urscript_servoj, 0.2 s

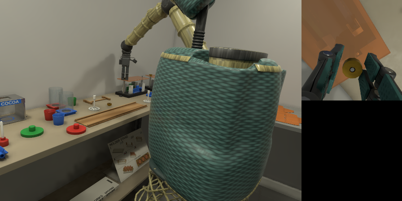R joints 144 -4 0 90 3 -54 125, 816 -184 148, 0 0 -100, -82 57 0, 37. Torso joints 539. Base. Camera -460 670 404, 72 -64 -26, -64 -76 10
servoj([2.5061, -0.0678, 0.0032, 1.5635, 0.0588, -0.9467, 2.1867])
rq_move(171)
set_torso([0.539])
set_base([0.000, 0.000, 0.0000])

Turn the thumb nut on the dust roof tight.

servoj([2.4952, 0.0143, 0.0940, 1.5556, -0.0878, -0.9592, 1.8600])
rq_move(172)
set_base([0.000, 0.000, 0.0002])
